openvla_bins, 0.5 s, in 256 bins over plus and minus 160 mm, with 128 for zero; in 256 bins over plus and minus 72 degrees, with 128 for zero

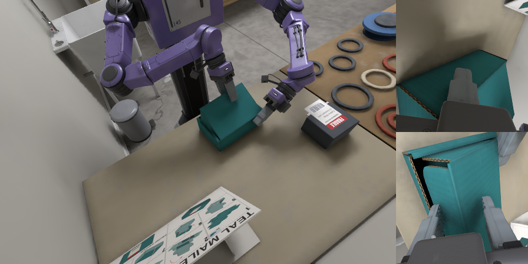R 117 -135 709, 41 79 46, 39 30 -87, 53. L 222 -39 698, -59 74 32, -60 -14 -79, 0. Base. Camera 653, -15 -54 -83

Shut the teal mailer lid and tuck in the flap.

125 127 141 141 120 131 178 128 128 128 128 128 128 1 128 128 128
